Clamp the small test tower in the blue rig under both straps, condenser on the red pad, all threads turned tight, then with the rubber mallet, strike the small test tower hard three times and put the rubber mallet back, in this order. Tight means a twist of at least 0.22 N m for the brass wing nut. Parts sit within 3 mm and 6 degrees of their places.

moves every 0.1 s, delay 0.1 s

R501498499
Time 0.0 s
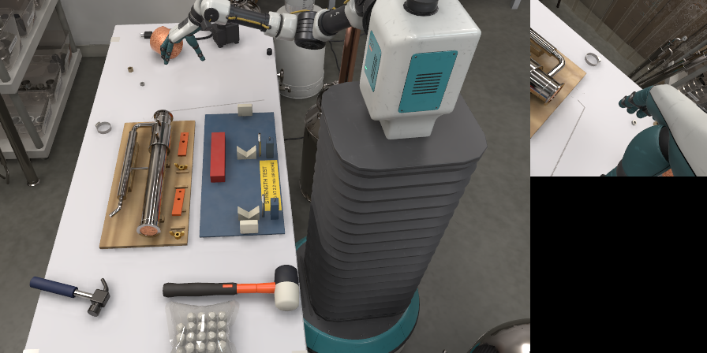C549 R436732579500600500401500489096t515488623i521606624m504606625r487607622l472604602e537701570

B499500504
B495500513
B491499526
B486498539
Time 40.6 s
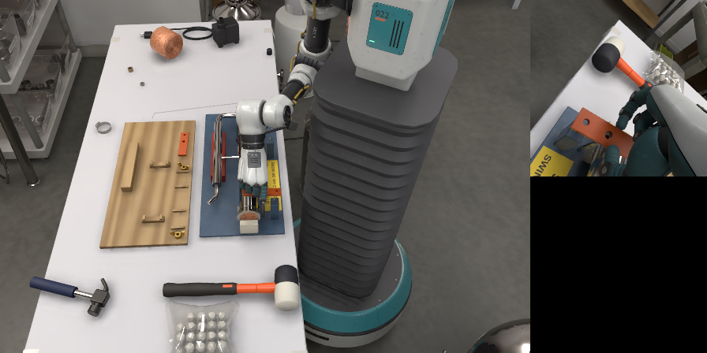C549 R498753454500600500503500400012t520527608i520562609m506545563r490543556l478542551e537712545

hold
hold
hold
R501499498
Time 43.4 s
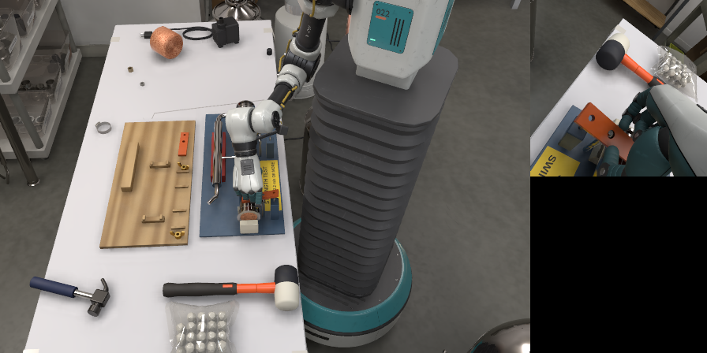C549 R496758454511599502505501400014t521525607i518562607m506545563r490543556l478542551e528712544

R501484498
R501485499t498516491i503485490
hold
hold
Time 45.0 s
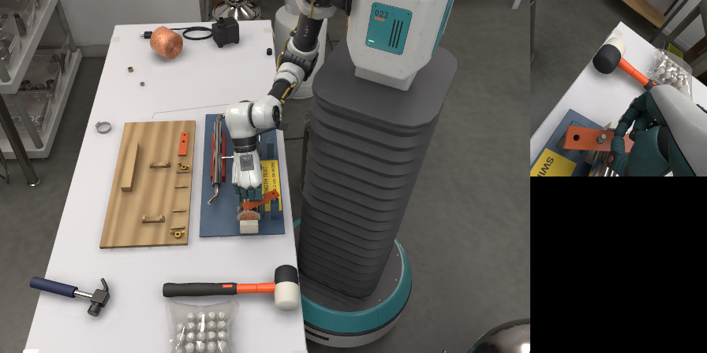C549 R496754454511599502504501400000t518539607i519552608m506543574r490540566l479539560e527711546

Rt498481500i498519499
Rt499488500i499513499
hold
R501499499
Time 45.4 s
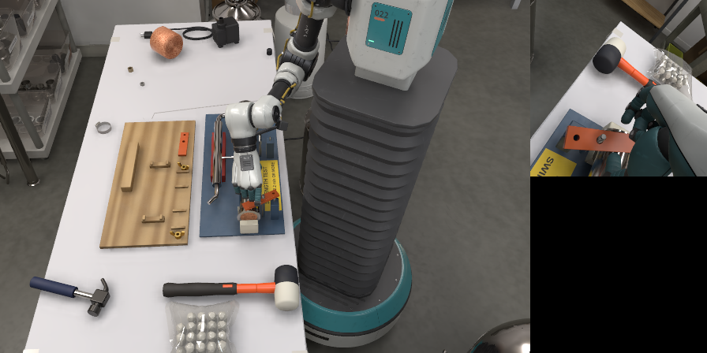C549 R496754454511599502504501400025t516519607i517575607m506543574r490540566l479539560e527711546

hold
Rt500499499
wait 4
R501500499499496500500
R501501498498489500500
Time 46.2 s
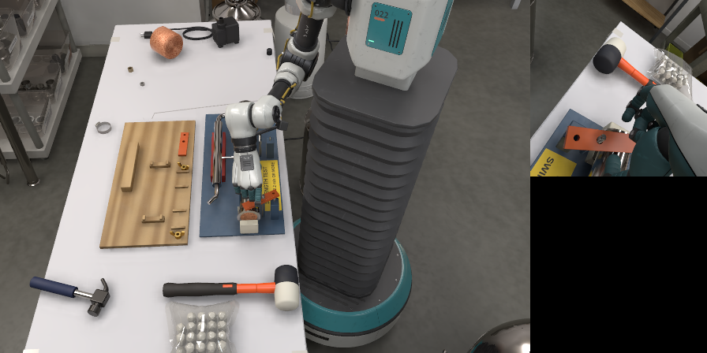C549 R496754454511599502506501400028t516518606i517576607m506543574r490540566l479539560e527711546

R500502497497483499500
R499502497496481499500
R499503497496480499500
R500504497496481499500
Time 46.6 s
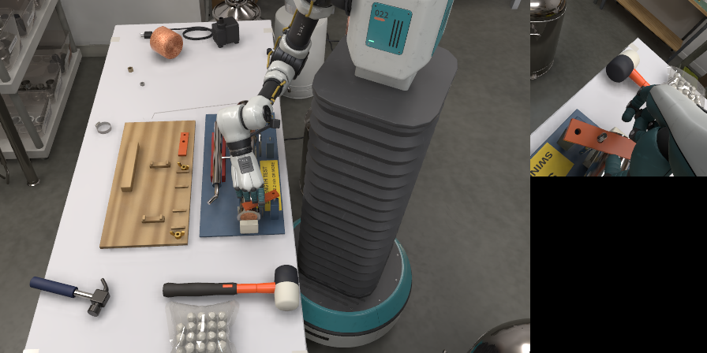C549 R496755453511599500526497404028t516518606i517576607m506543574r490540566l479539560e520710546

R501506497497485499500
R501511498
R501514499
R501513499500500500500
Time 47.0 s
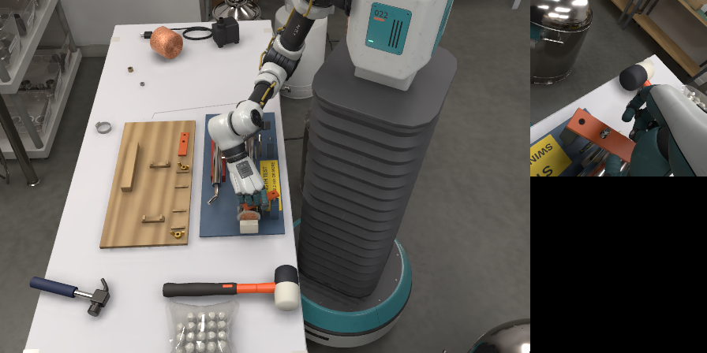C549 R496759453513599499542493410028t516518606i517576607m506543574r490540566l479539560e514709544

R501508499
hold
hold
hold
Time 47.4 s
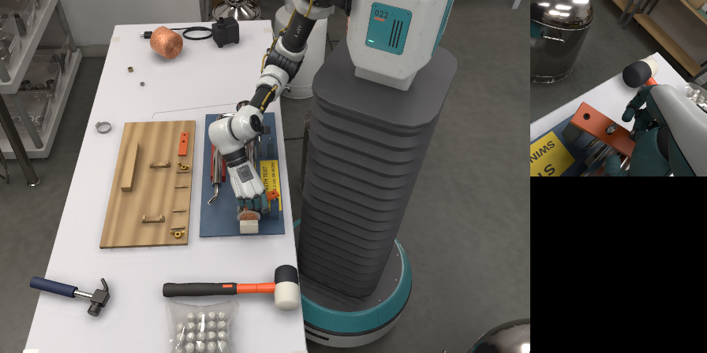C549 R496762453512599498542493410028t516518606i517576607m506543574r490540566l479539560e516710543

Rt500505500i500495500
hold
Ri500495500
Rt501502500i501495500
Ri501495500
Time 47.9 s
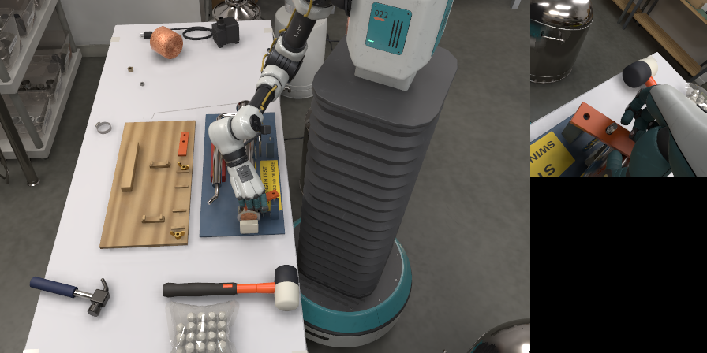C549 R496762453512599498542493410020t516522606i517571607m506543574r490540566l479539560e516710543

Rt500498500i500495500
Rt499496500i500496500
Ri500496500
Rt500498500i501496500
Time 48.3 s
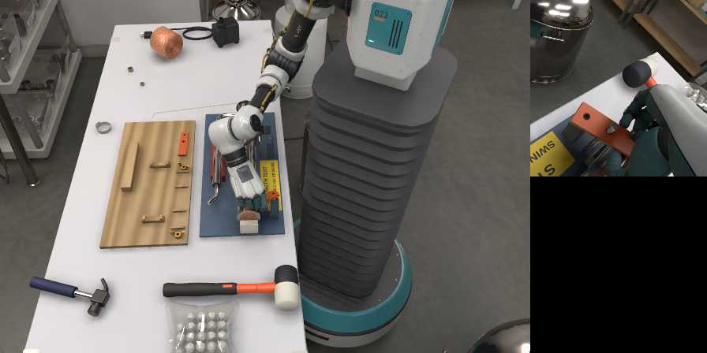C549 R496762453512599498542493410019t516520606i517565607m506543574r490540566l479539560e516710543

Rt500501500i500501500
Rt500504499i500498499m500500499r500500499l500500499
Rt501508498i501495497m500500497r500500497l500500498
Rt501511497i502490495l501500497
